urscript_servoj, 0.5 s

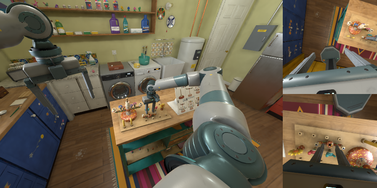R joints 96 76 -117 108 -96 69 58, 487 -507 76, 0 0 -100, 42 91 0, 47. L joints 113 8 -84 92 -67 98 -94, 519 -63 430, 0 0 -100, 0 -100 0, 128. Torso joints 803. Camera 119 -63 684, 59 -55 -59, -68 -73 0
servoj([1.6813, 1.3304, -2.0445, 1.8930, -1.6668, 1.2117, 1.0120]) # right
rq_move(161) # right
servoj([1.9708, 0.1435, -1.4603, 1.6000, -1.1677, 1.7168, -1.6323]) # left
rq_move(0) # left
set_torso([0.803])

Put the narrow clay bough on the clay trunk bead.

servoj([1.6466, 1.3145, -2.0513, 1.8756, -1.6810, 1.1739, 1.0165]) # right
servoj([1.9780, 0.1416, -1.4560, 1.5893, -1.1614, 1.7247, -1.6375]) # left
set_torso([0.797])
